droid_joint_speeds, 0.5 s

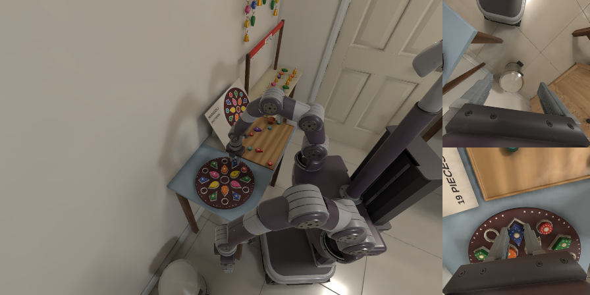R joints 22 21 42 91 0 26 -80, 401 -326 56, 0 0 -100, -85 53 0, 33. L joints 1 33 7 103 0 38 -1, 467 195 134, 0 0 -100, 0 100 0, 94. Torso joints 653. Base. Camera 455 405 1030, 2 -65 -76, -100 2 -5

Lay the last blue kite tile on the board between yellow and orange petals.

[0.01, 0.08, 0.03, -0.04, 0.00, -0.07, -0.01, 1.00, 0.00, 0.00, 0.00, 0.00, 0.00, 0.00, 0.00, 0.00, 0.000, 0.000, 0.000, 0.000]
